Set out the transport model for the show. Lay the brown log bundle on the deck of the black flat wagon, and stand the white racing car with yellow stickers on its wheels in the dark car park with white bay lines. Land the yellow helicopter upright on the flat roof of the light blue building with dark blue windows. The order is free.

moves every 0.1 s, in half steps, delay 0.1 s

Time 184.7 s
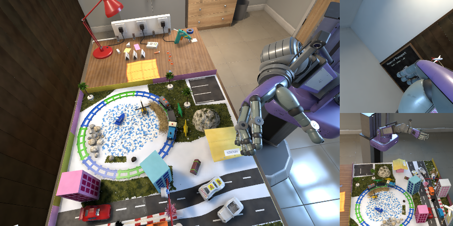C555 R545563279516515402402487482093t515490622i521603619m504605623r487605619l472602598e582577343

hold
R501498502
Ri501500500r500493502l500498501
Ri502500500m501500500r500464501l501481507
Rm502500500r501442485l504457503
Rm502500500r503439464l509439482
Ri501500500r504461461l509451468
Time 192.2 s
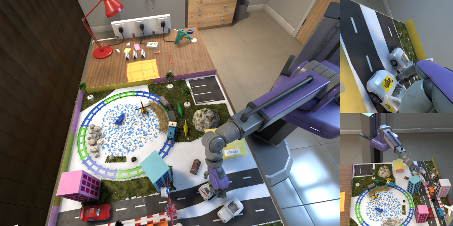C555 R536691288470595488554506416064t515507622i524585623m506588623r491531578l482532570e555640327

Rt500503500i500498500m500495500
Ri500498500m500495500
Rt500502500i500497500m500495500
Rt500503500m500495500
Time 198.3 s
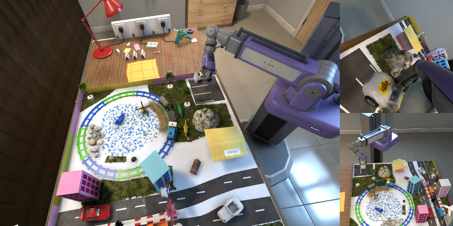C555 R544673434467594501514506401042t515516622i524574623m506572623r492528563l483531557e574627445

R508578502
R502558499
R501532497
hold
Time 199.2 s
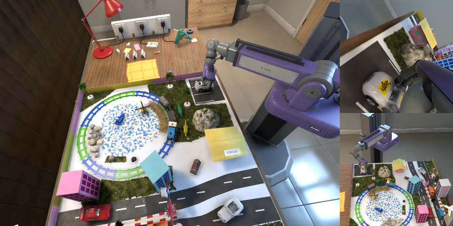C555 R546688434467595502514506401042t515516622i524574623m506572623r492528563l483531557e574637445

R502510499
R502512499500502500500
R502512499
R502510499
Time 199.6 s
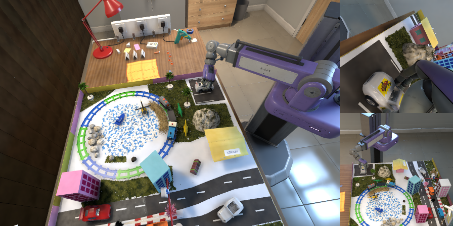C555 R546690434467595502513506401042t515516622i524574623m506572623r492528563l483531557e575639445

R502510499
R502508499
R500498500
hold
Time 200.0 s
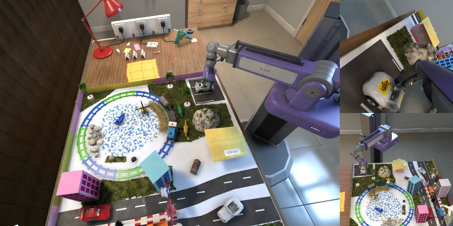C555 R546691434467594502513506401042t515515622i524574623m506572623r492528563l483531557e575639445

hold
hold
hold
hold
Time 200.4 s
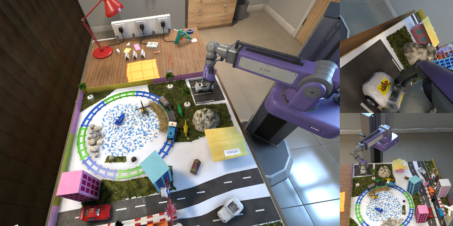C555 R546691435467595502513506401042t515515622i524574623m506572623r492528563l483531557e575639445

Rt500515497i499494499m500491497r500500499l501500500
Rt500504500i500498500m500497500r500500499l501500500
Rt500499500i500501500m500501500r499500500l500500501
Rr499500500l500500501
Ri500501500m500501500r500500501
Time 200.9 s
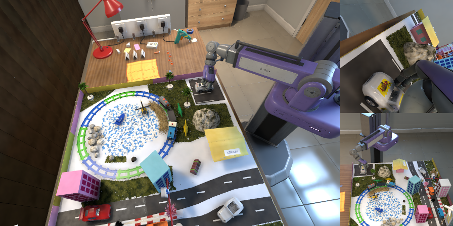C555 R546691435467595502513506401046t515513623i524575623m506573623r492528564l482531557e575639445

Rt500499500i500501500m500501500r501500500
Rt500497500i500504500m500503500
Rt500494500i500508500m500509500r500500503l500500502
Rt500493500i500510500m500512500r499501506l500499506
Rt500494500i500509500m500511500l500499508
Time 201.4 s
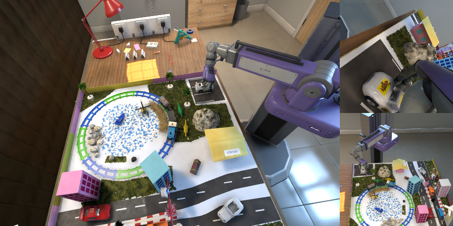C555 R546691435467595502513506401059t515508623i524583623m506581623r493529567l482531559e575639445

Rt500498499r499501504l500500506
Rr499502505
Rt500502500r499502505l501501502
Rt500501500l501501502
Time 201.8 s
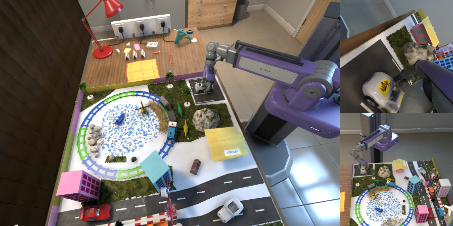C555 R546691435467595502513506401067t515506622i524588623m506588623r491531574l482531565e575639445

Rr500501503l500501502
Rl500501502
Rr500500502l500501505
Rl500501504
Rl500501502
Rl500500501
R500500496l500500501
hold
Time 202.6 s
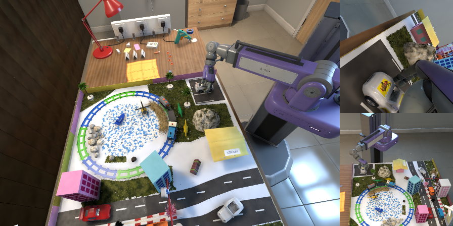C555 R546691434467595502513506401066t515507622i524588623m506588623r491532578l482532570e575639445

hold
hold
R504488500
R509474500
R514458501
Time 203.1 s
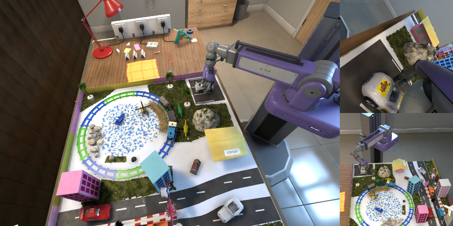C555 R546690434468595502513506401066t515507622i524588623m506588623r491532578l482532570e575638445

R514446501
R505430504500502500500
R487420505498508501500
R455416510498518501500
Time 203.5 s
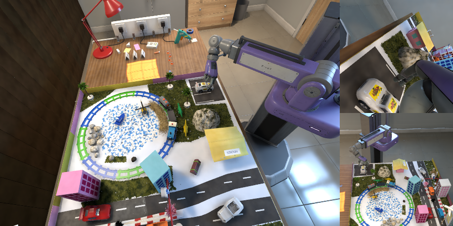C555 R548679435467594502512506401066t515507622i524588623m506588623r491532578l482532570e577628445

R425422510497528502500
R401438508497534502500
R390454500497538502500
R386472489497542502500
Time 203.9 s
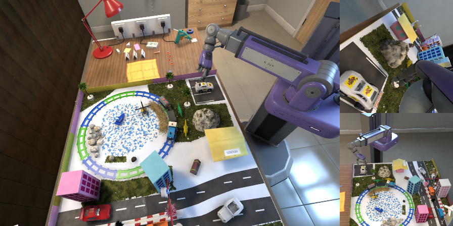C555 R534665437468594506494505400066t515507622i524588623m506588623r491532578l482532570e566618447

R387482479496544505500
R390490468497542506500
R394496459497542506500
R397502448498542505500
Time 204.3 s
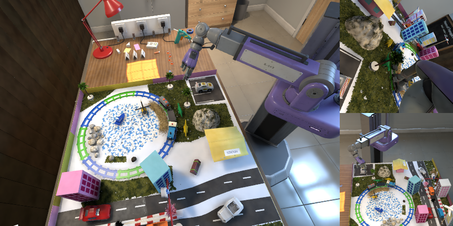C555 R513662433469594513467502406066t515507622i524588623m506588623r491532578l482532570e554617440

R400508442498542505500
R401512432498542505500
R405514425497542506500
R408518419498542508500
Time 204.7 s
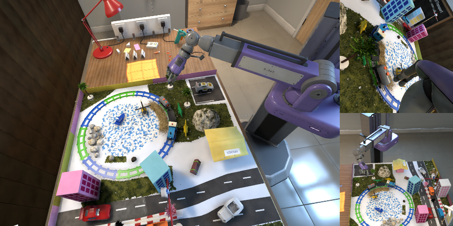C555 R494664422473594520442500419066t515507622i524588623m506588623r491532578l482532570e542619425

R410520415498542508500
R413524411499540507500
R413526411498540505500
R415530411498538505500
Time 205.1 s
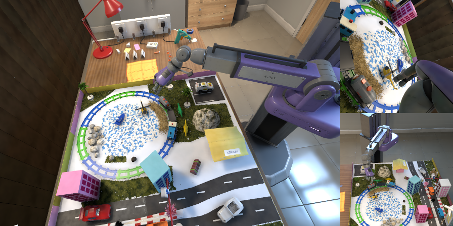C555 R477668407476593526422498437066t515507622i524588623m506588623r491532578l482532570e531623406

R417532414499538507500
R425534421499534507500
R434536432499530507500
R444534449500522504500
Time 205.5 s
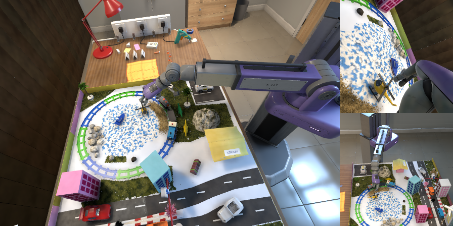C555 R462674392480593531409495458066t515507622i524588623m506588623r491532578l482532570e519629388

R457532465500516504500
R477522483499510503500
R492508493
hold
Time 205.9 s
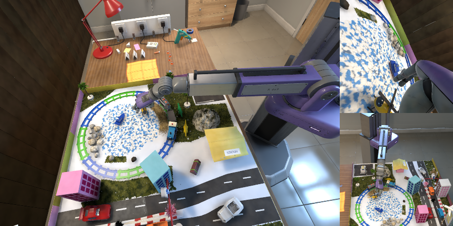C555 R454680386482593532406493468066t515507622i524588623m506588623r491532578l482532570e514634382

hold
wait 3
R503500501
hold
R501498502
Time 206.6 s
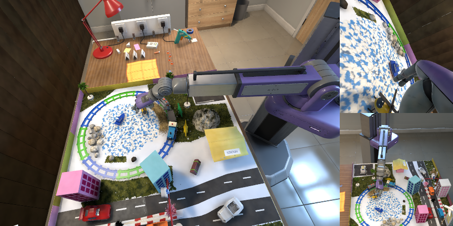C555 R454680386482593532406493468066t515507622i524588623m506588623r491532578l482532570e514634382

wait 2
R503498501
R500508504t500503500i500499500m500497499
R498526513t500504500i500496500m500495499
R494542522t500504500m500495500
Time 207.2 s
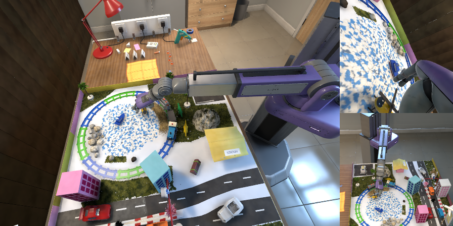C555 R454682387482593532406493468062t515509622i524587623m506585623r491532578l482532570e513636383

R492548527t500503500i500496500m500495500
R492542526t500502500i500496500
R495534519t500502500i500496500
R498520513t500503500
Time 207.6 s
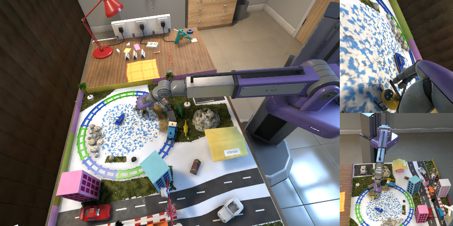C555 R452690392482593532406493467054t515512622i524581623m506581623r491532578l482532570e512643387

Rt500502500i500499500m500498500
Rt500509499i500496500m500494499r500499497l501500498
Rt500501500i500499500m501500500r500500499l500500501
Rt500504500i500498500m500499500l501500500
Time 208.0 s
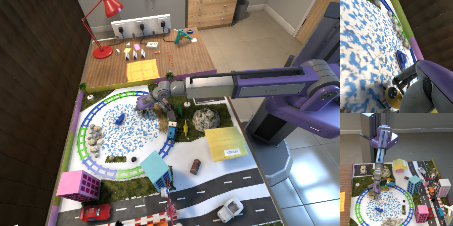C555 R452692393482593532406493468045t515518621i524578623m506577622r491531577l482532569e512644388

R500498500t500508499i500495500m500496500r500499496l501500498
Rt501511498i500494500m500493499l502499496
Rt500498500i500498500m500499500r500500501l500501502
Rt499497501i500497500m500498501
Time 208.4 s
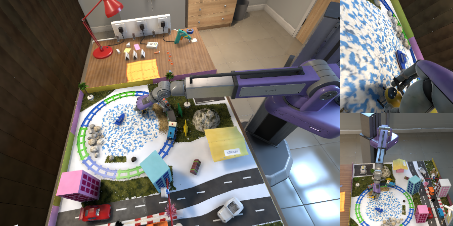C555 R452692393482593532406493468033t516525621i524574623m506573622r491531575l483531567e512644388

Rt499499501i500495500m500497501
Ri500494500
R500498500506500503500t500504500i500494500m500495500
R500498500515500505500t500504500i500494500m500495500r500500499
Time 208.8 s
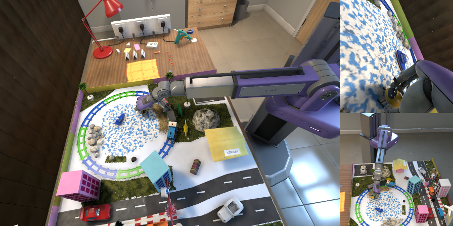C555 R452692393481592533406493467030t515524622i524568623m506570623r491532579l482533570e512644387

R502498499515500505500i500494500m500495500
R502498499509500504500t500504500i500493499m500495500
Rt500501500i500498500m500495500
Rt500499500m500494500
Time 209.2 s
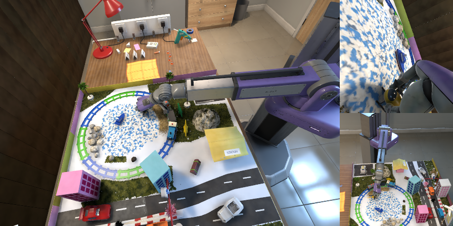C555 R452692393479589540406492467024t515525622i524563623m506565623r491532579l482533570e513645385

Rt501505499i500498500m500498499
Rt501511497i499495499m500497498r500499496l501499498
Rm500498498l501499496
Rt501509498r500499496
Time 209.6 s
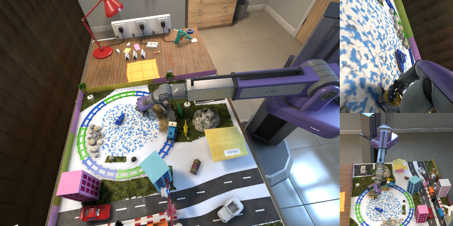C555 R452692393479589540406492467022t515526622i524563623m507564623r491531576l482532568e513645385

Ri499495499m499496498r500499496l502499496
Rt501509498r500499496l502500496
Rr500499496l501500496
Rt501506498i500497499m500498499r500500498l501500499
Rt500501500i500499500m501500500r500500501l500500502
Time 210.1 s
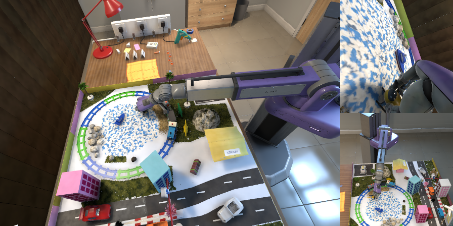C555 R452692393479589540406492467022t515526622i524563623m506564622r492530572l483531562e513645385

Rt500499500i500501500m500501500r500501502l499500502
Rm500501500l499500502
Rt500499500i500501500m500501500
Rt500499500i500501500m500502500
Rt500496500i500504500m500504500
Rt500495500i500508500m500507500r500500502l500501502
Rt500497500i500508500l500501504
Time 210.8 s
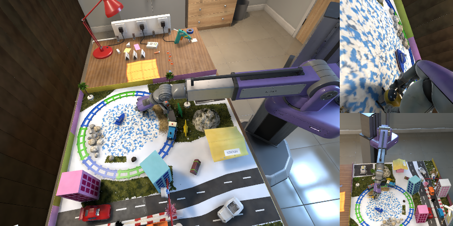C555 R452692393479589540406492467029t515523622i524566623m506568622r492531574l482531565e513645385

Ri500505500r500500503l500501505
R501498502t500502500l500501502
R502498503l500501502
R501498506l500500502
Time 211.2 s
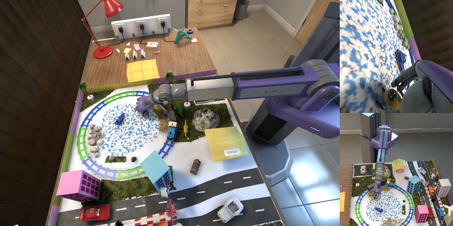C555 R452692393479589540406492467036t515521622i524572623m506572623r492531577l482532569e513645385

R501498506
R501498506
hold
hold
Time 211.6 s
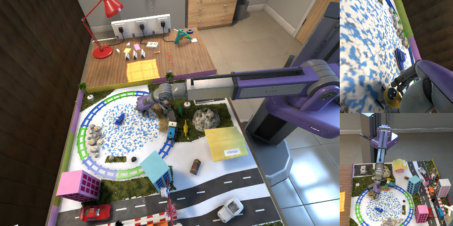C555 R452692394479589540406492467035t515522622i524572623m506572623r492531578l482532570e513645386

hold
Rt500502500i500495500m500498500
Rt500505500i500493500m500496500
Ri500493500
Rt500504500i500493499m500496500
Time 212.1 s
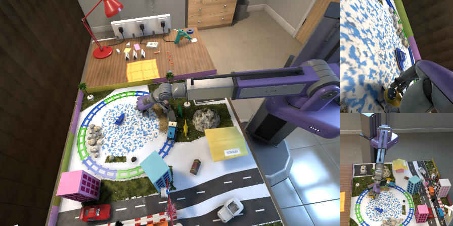C555 R452692394479589540406492467027t515526622i524567623m506569623r492531578l482532570e513645386

Rt500504500i500493499m500496500
Rt500499500i500498500m500496501
Rm500496501
Rm500495500
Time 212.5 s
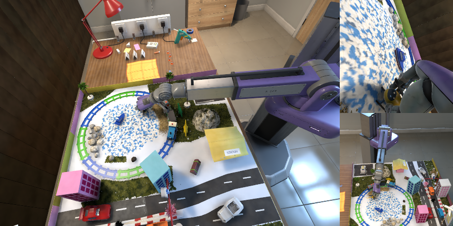C555 R452692394479589540406492467025t514525622i524564623m506565623r492531578l482532570e513645386

Rt501507499i499497500m500499499
Rt501512497i499494499m500498498r500500497l501500498
Rt502516496i499493499m500496498r500499496l502499496
Rt501511497i499494499m500496498r500499496
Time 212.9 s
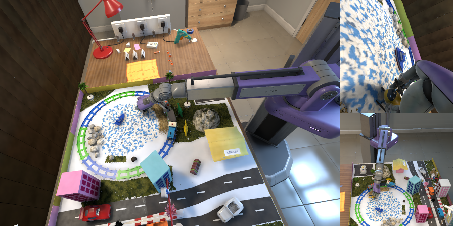C555 R452692394479589540406492467022t514527622i524563623m506565623r492531576l482532568e513645386

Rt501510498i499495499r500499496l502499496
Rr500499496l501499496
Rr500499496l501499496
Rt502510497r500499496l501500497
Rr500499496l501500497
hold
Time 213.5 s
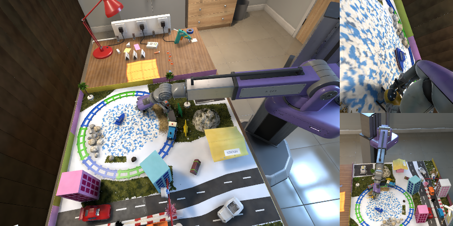C555 R452692394479589540406492467022t514527622i524563623m506565622r492529570l484530561e513645386

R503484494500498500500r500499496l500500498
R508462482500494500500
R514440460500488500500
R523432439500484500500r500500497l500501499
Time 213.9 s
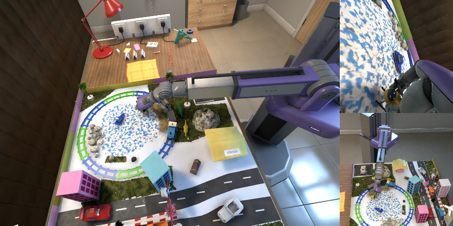C555 R453686391477589539407493463012t516534620i523559622m506562621r492528567l483530559e514640384

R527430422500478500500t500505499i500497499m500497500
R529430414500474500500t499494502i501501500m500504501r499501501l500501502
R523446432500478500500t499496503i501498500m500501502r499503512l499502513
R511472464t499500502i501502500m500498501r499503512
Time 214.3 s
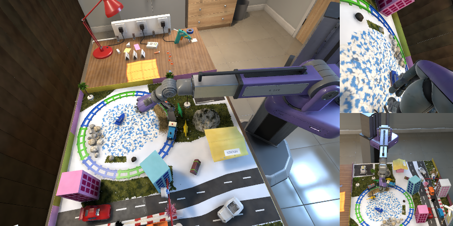C555 R458673376472589536414492450013t515533621i524558622m506563622r492529570l483531561e520630376

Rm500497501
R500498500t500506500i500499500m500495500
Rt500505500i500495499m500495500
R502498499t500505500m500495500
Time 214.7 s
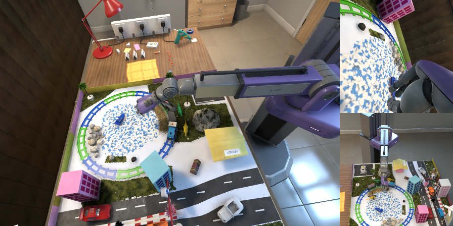C555 R458672375471589535414493449004t515538622i524557622m506557623r491531578l482532570e520629376

Rt500498500i500503501m500502500
Rt500493500i500508502m500507500
Rt500489500i500511502m500511500
Rt500489500i500512501m500511500
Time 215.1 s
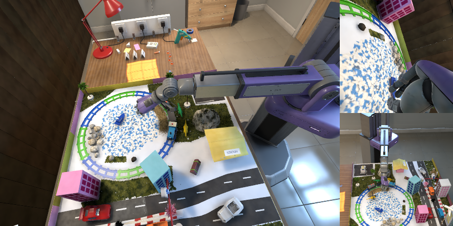C555 R458672375472589535414493449014t515533622i524562623m506562623r491531578l482532570e520629376

Rt500488500i500513501m500511500
Rt500488500i500513500m500511500
Rt500488500i500513499m500511500
Rt500492500i500507499
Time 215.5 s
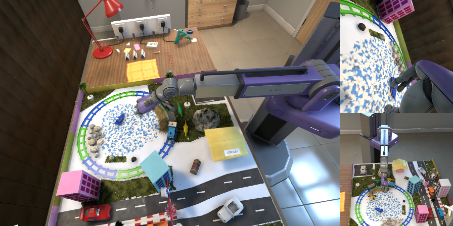C555 R458672375472589535414493449043t515519622i524578624m506576623r491531578l482532570e520629376

Ri500502500
hold
Ri500499500
hold
hold
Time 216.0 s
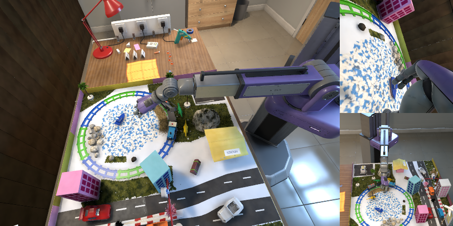C555 R458672375472589535414493449050t515515622i524580623m506580623r491531578l482532570e520629376

hold
R497498520494498497500t500497500i500504500m500504500
R496500541487498494500t500493500i500507500m500507500
R493504564480498489500t500490500i500509500m500510500
R491508574476498486500t500490500i500510499m500510500
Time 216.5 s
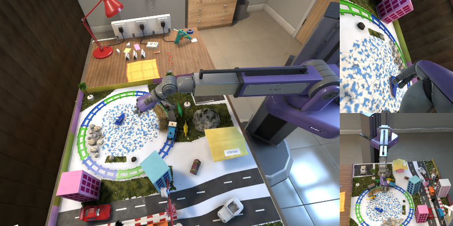C555 R458673379474592530415492449059t515511622i524585623m506585623r491531578l482532570e517628384

R491512574475496484500
R495518567477496483500
R497526552483498487500
R498530538490500490500
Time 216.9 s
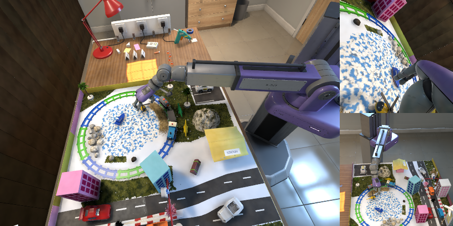C555 R456676392483598515415493448075t515503622i524593622m506593623r491531578l482532570e511630401

R500522521
hold
R503498501500500500500
hold
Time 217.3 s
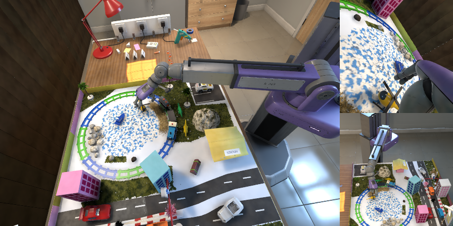C555 R456680396487598511415494448076t515503622i524593622m506593623r491531578l482532570e510632404

hold
R500522500
R499542503
R498550505
R496540509
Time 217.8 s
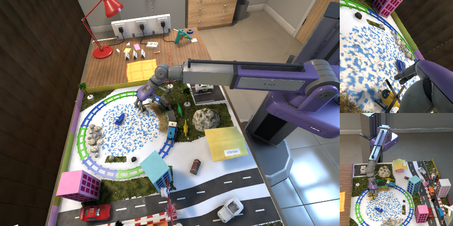C555 R456685396487598511415494448076t515503622i524593622m506593623r491531578l482532570e509637405

R494528513
R491522517
R489514520
R484508521
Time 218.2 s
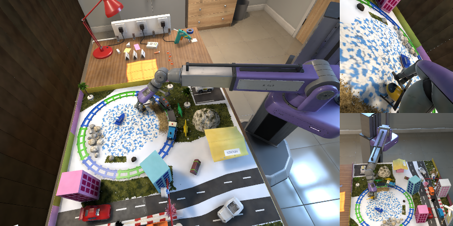C555 R454691399487598511415494448076t515503622i524593622m506593623r491531578l482532570e507642407

R481502504
R478500482
R485498478
hold
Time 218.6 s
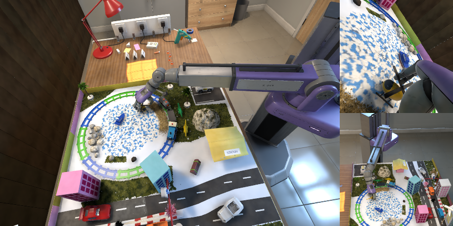C555 R451692399487598511415494448076t515503622i524593622m506593623r491531578l482532570e504642406

R501496497
hold
R502498499
Rt500504500i500496501m500497500
